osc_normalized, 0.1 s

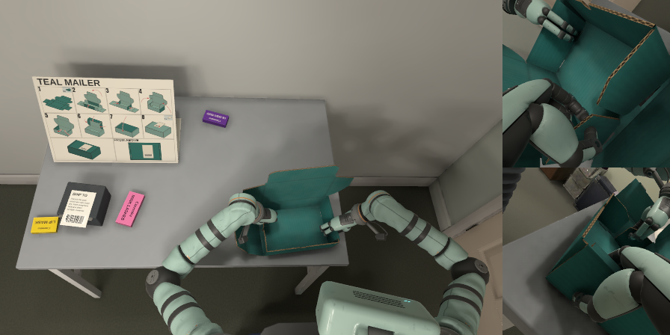R 474 -118 804, -1 4 -100, -8 100 4, 11, tips 14 37 101, 19 60 105, 4 61 104. L 506 110 820, 16 12 -98, -16 98 9, 0, tips 14 -30 91, 16 -42 92, 5 -39 52. Base. Camera 79 243 1974, 47 -8 -88, -3 -100 7

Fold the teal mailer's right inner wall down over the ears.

[0.000, 0.001, -0.015, 0.000, 0.000, 0.000, 1.00, 0.000, 0.000, 0.000, 0.000, 0.000, 0.000, 0.000, 0.000, 0.000, -0.001, 0.002, 0.000, 0.000, 0.000, 0.000, 1.00, 0.000, 0.000, 0.000, 0.000, 0.000, 0.000, 0.000, 0.000, 0.000, 0.000, 0.000, 0.000]
